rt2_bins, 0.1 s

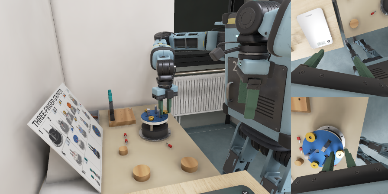R 347 -210 110, 0 -1 -100, -98 -20 0, 31. L 291 194 282, 0 0 -100, -57 -82 0, 94. Base. Camera 663 553 473, -26 -91 -33, -96 29 -4

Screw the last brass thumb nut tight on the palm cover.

0 128 128 128 128 128 172 183 128 128 128 128 128 128 36 128 128 128
